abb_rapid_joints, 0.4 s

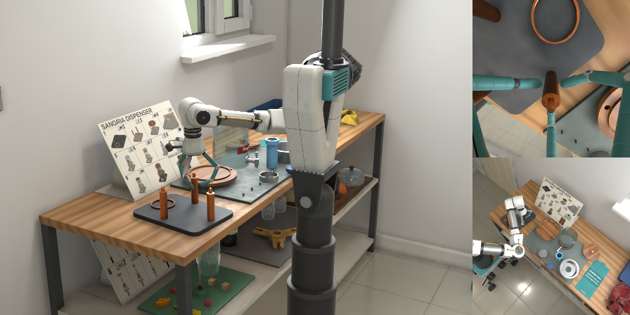R joints 39 40 -51 110 54 -102 132, 518 -208 55, 0 0 -100, 18 -98 0, 34, tips 0 -23 167, 20 12 167, -20 12 167. Torso joints 454. Base. Camera -539 1436 846, 45 -83 -32, -88 -48 -1
MoveAbsJ [38.7,39.8,-51.1,110.2,54.4,-102.3,132.4], vmax, fine, tool0;
g_MoveTo 33.7;
Set_thumb [0.0,-23.4,167.5];
Set_index [20.0,11.8,167.5];
Set_middle [-19.9,11.6,167.3];
Set_torso [454.1];
Set_base [0.0,0.0,0.0];

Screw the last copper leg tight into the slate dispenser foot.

MoveAbsJ [44.7,43.7,-59.6,110.9,58.8,-97.0,85.3], vmax, fine, tool0;
g_MoveTo 33.9;
Set_thumb [0.0,-23.2,167.9];
Set_index [20.3,11.9,167.6];
Set_middle [-20.1,11.9,167.4];
Set_torso [453.1];
